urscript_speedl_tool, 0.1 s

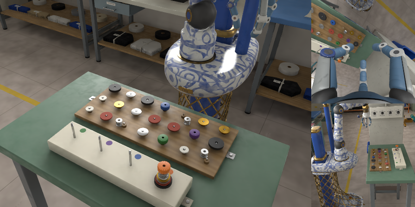R 248 291 698, 0 100 0, 87 0 -50, 52, tips 0 -34 147, 29 17 146, -29 17 146. Base. Camera 1498, 1 62 79, 100 -2 0

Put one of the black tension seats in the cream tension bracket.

speedl(in_tool([-0.020, 0.003, 0.031, 0.00, 0.00, 0.04]), a=5)
rq_move(160)
set_thumb([0.000, 0.000, 0.000])
set_index([0.000, 0.000, 0.000])
set_middle([0.000, 0.000, 0.000])
set_base([0.000, 0.000, 0.00])
